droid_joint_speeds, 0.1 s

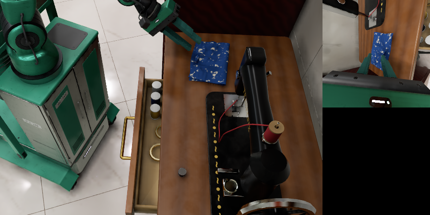R joints -48 9 -13 142 18 -20 112, 762 161 910, 77 16 -62, -60 -13 -79, 38. Camera 968 -622 1697, -21 52 -83, 92 40 2

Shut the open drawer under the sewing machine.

[0.01, -0.19, 0.02, -0.07, -0.04, 0.43, -0.13, 0.71]
